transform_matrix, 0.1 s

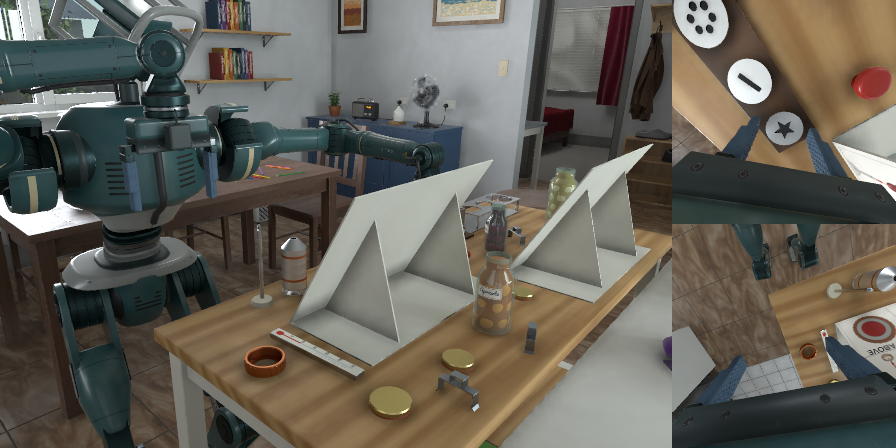R 381 -62 254, 1 1 -100, 0 100 1, 110. L 341 581 30, 1 0 -100, 75 -66 0, 65. Base. Camera 1125 -355 457, -73 61 -31, 64 77 1
right matrix: -1.000 0.001 0.010 0.381 0.001 1.000 0.005 -0.062 -0.010 0.005 -1.000 0.254; gripper: 0.110
left matrix: 0.665 0.747 0.007 0.341 0.747 -0.665 0.004 0.581 0.008 0.002 -1.000 0.030; gripper: 0.065
base: 0.000 0.000 0.000

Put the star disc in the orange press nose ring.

left matrix: 0.665 0.747 0.007 0.341 0.747 -0.665 0.004 0.581 0.008 0.003 -1.000 0.030; gripper: 0.048
